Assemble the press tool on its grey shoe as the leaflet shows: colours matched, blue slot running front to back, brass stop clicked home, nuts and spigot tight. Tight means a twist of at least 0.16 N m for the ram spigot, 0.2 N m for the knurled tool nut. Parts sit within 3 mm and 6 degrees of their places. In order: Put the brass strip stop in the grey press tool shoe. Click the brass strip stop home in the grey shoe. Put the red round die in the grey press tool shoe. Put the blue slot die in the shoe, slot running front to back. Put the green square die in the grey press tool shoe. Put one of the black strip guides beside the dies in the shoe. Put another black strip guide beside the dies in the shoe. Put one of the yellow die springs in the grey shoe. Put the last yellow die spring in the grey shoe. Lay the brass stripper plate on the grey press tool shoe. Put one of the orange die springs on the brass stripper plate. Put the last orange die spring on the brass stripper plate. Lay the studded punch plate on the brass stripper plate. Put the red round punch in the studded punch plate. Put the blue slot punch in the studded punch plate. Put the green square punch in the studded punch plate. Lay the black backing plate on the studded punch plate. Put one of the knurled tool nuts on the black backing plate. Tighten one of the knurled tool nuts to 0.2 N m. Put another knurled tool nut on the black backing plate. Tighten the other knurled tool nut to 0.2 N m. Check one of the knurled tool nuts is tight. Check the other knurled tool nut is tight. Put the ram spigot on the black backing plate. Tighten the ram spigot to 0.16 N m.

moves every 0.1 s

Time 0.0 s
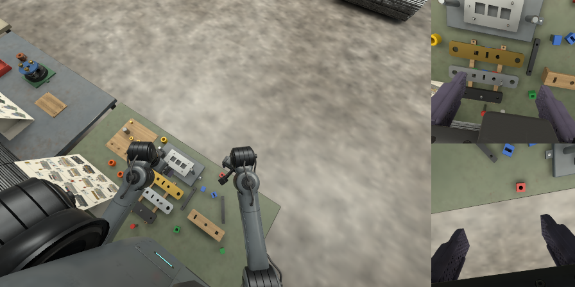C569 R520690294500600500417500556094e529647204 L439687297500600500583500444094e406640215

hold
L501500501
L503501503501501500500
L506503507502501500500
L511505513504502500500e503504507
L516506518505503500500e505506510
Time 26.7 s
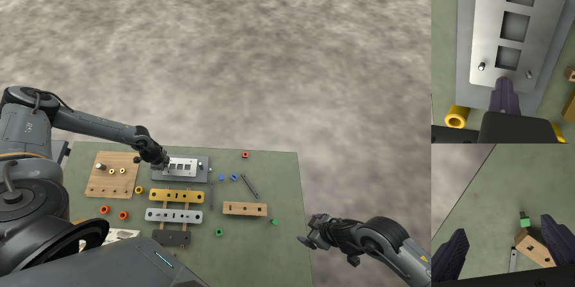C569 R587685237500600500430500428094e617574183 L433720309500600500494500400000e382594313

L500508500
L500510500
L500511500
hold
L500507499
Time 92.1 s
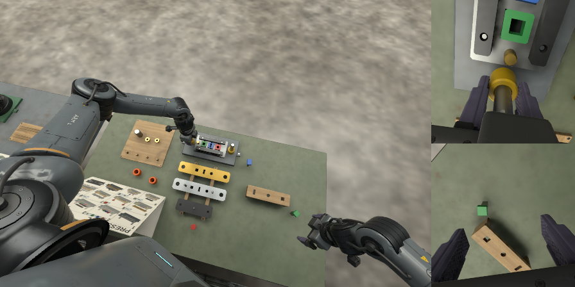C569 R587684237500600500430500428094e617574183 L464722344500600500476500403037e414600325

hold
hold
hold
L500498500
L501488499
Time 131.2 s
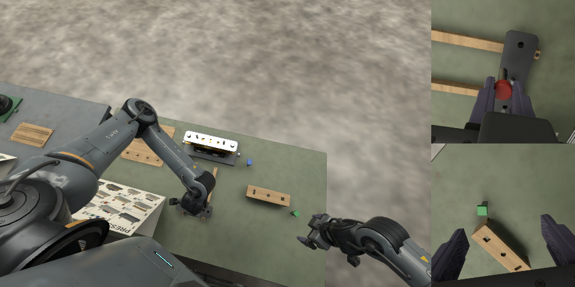C569 R587685237500600501430500428094e617574183 L480708260500600500476500403023e439614318

L515499550e485479515
L515498550e487480513
L514497550e490481511
L514495549e493482510
L514489548e495481509
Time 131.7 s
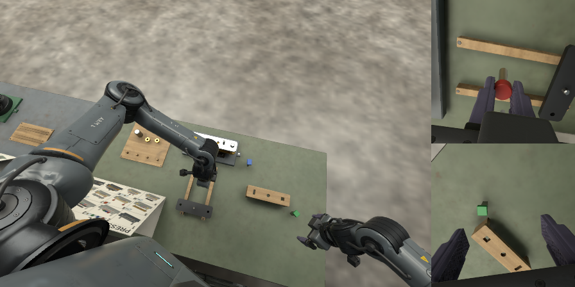C569 R587684237500600500430500428094e617574183 L488706290500600500476500403023e433604325

L514483547e496480509
L513479545e498479509
L512477543
L513475543
L513476544
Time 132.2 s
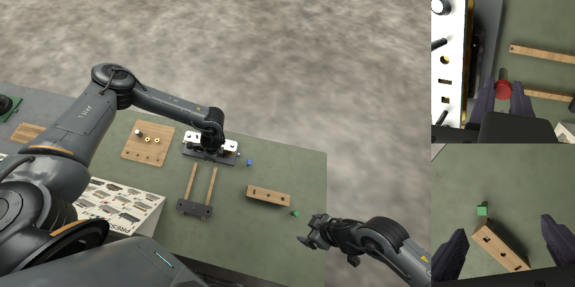C569 R587684237500600500430500428094e617574183 L496694314500600500476500403023e431593330

L513481545
L513488545
L512496538
L509500528e511494501
L504501515
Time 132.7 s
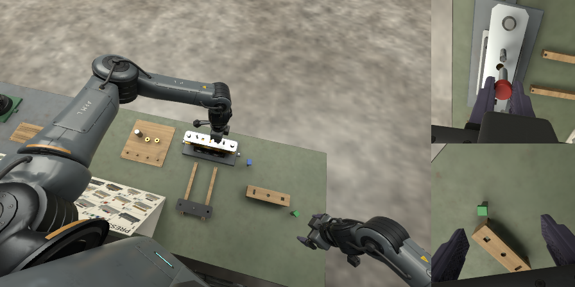C569 R587684237500600500430500428094e617574183 L502690334500600500476500403023e436587331

hold
hold
hold
L500506500
L500511500
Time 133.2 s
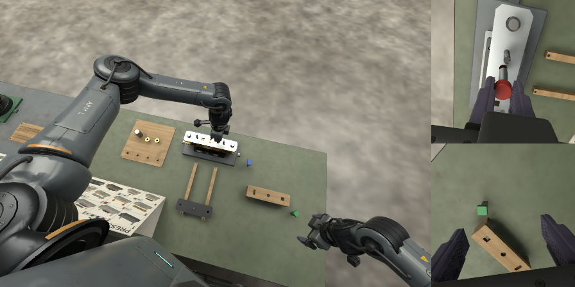C569 R587684237500600500430500428094e617574183 L502691335500600500476500403023e437588331

L500511500
L500507500
hold
hold
hold
L500509500
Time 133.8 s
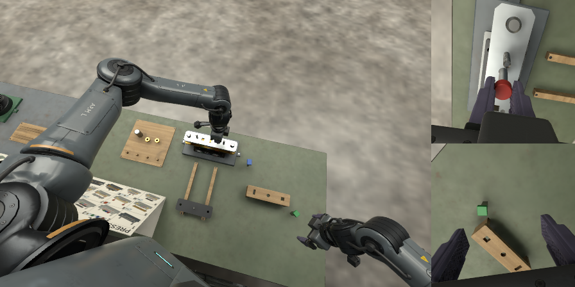C569 R587684237500600500430500428094e617574183 L502694335500600500476500403023e437589330

L500519500
L500522499
L500520500
L500516500
L500511500
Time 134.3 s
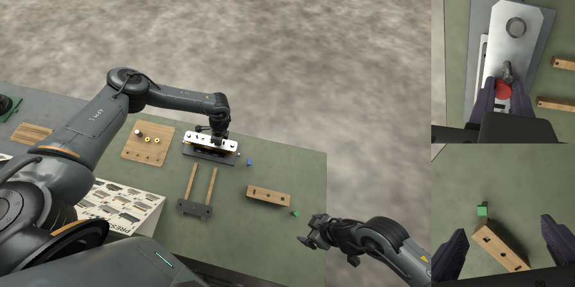C569 R587684237500600500430500428094e617574183 L502705335500600500476500403023e440595328

hold
hold
L500500501
hold
L500500500500500500510
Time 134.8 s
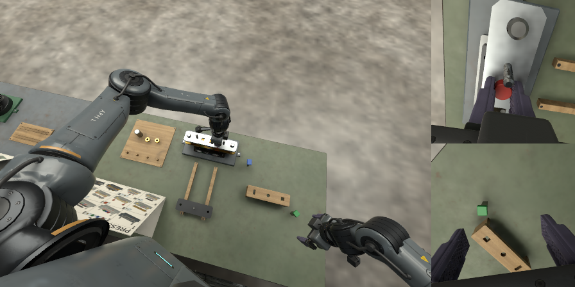C569 R587684237500600500430500428094e617574183 L502706335500600500476500403023e440596328

L500500500501500500506
hold
hold
hold
hold
R499500501500500500460 L499498500
